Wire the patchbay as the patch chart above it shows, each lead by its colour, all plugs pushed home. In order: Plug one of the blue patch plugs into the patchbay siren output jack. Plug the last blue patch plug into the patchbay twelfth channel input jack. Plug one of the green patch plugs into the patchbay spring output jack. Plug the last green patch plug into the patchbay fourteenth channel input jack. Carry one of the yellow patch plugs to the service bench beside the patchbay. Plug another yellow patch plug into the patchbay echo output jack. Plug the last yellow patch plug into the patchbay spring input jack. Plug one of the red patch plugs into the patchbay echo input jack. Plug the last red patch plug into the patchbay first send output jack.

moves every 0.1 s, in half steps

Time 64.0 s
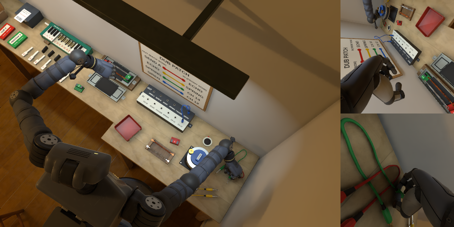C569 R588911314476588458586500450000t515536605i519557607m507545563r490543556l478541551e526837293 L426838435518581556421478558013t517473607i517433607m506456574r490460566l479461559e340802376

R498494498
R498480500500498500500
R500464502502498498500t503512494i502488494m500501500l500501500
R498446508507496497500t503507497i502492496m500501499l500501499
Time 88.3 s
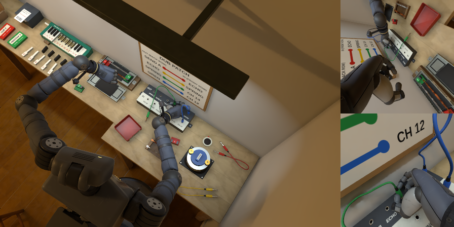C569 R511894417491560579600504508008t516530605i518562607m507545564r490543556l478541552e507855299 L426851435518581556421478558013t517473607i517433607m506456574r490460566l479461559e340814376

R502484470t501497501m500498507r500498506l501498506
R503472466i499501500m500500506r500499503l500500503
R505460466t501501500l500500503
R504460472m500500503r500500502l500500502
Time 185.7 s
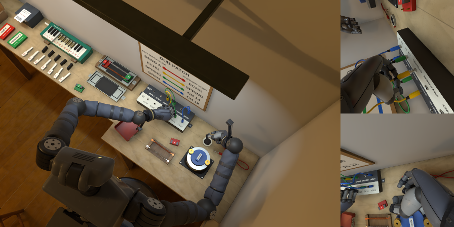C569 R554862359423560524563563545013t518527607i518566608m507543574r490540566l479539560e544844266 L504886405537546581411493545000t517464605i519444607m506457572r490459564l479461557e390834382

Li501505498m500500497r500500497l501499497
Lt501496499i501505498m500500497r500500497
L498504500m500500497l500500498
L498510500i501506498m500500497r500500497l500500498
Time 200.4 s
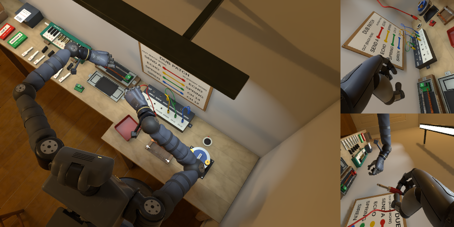C569 R463803390510562578420459543002t518534606i519556608m507545563r490543555l478542550e531832309 L423849448534591525409526532012t517472606i517433608m507457574r490460566l479461559e343799382

R424558544515486487500t501513493i502487492
R430566545515484485500t501514492i503486491
R434572546516484483500t501516491i503485490
R442578545516484481500t502516492
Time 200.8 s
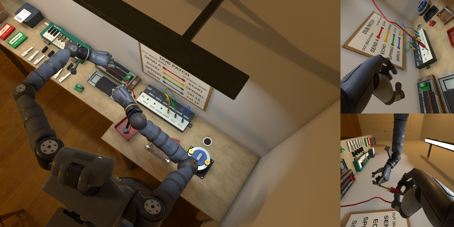C569 R447817400508552585411464530001t517535606i519556607m507545563r490543555l478542550e523835312 L423849448534591525409526532012t517472606i517433608m507457574r490460566l479461559e343799382

R450584543514482480500
R460592537515480478500t502515492
R473596531515482478500
R489596526514484482500
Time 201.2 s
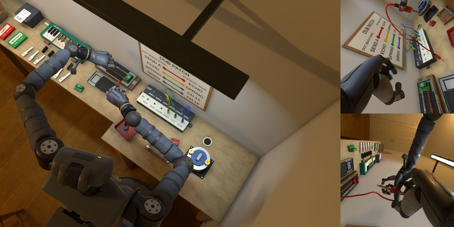C569 R438833407504543590404475516001t517535606i519556607m507545563r490543555l478542550e519837313 L423849448534591525409526532012t517472606i517433608m507457574r490460566l479461559e343799382

R508590520509488486500
R533582511506492491500
R554570505503496496500t502514493i502486491
R573560503t501510495i501490494
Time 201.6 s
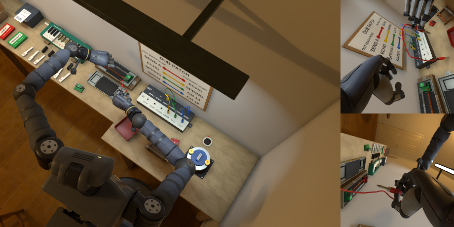C569 R443853411500536593402483507001t517535606i519556607m507545563r490543555l478542550e523839309 L423849448534591525409526532012t517472606i517433608m507457574r490460566l479461559e343799382

R586550501t501506497i501493496
R596544501
R600540502
R597542503i501492496
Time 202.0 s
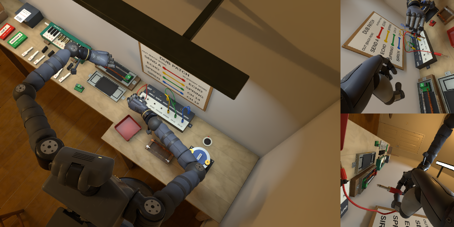C569 R460862412500536593402483507002t517535606i519557608m507545563r490543555l478542550e534834304 L423849448534591525409526532012t517472606i517433608m507457574r490460566l479461559e343799382

R587546505
R571552512
R551558521
R532558525
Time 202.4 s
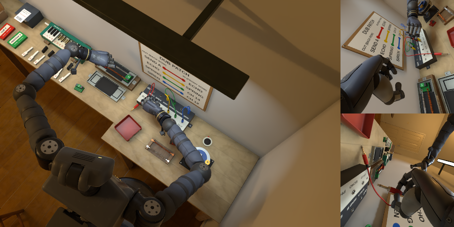C569 R478874414500536593402483507002t518534606i519557608m507545563r490543555l478542550e537830304 L423849448534591525409526532012t517472606i517433608m507457574r490460566l479461559e343799382

R521550527
R514536521
R509522514
R505510505
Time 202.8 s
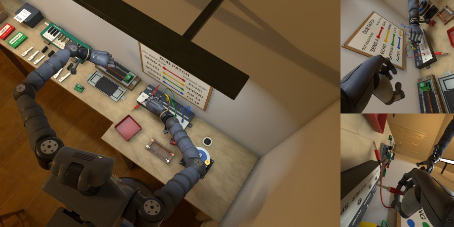C569 R482883419500536593402483507002t518534606i519557608m507545563r490543555l478542550e532831308 L423849448534591525409526532012t517472606i517433608m507457574r490460566l479461559e343799382

hold
hold
hold
R500502502509500498500
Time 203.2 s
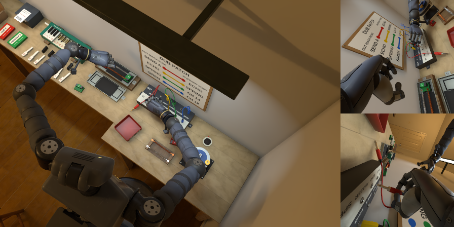C569 R482883419500536593402483507002t518534606i519557608m507545563r490543555l478542550e532831308 L423849448534591525409526532012t517472606i517433608m507457574r490460566l479461559e343799382

R500504502517500495500
R500504500519500496500
R502504500517500497500
R500502500513500498500
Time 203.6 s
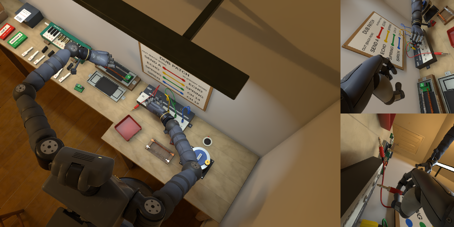C569 R482884420501524597401485505002t518534606i519557608m507545563r490543555l478542550e529837306 L423849448534591525409526532012t517472606i517433608m507457574r490460566l479461559e343799382

hold
hold
R500502500
R500506498
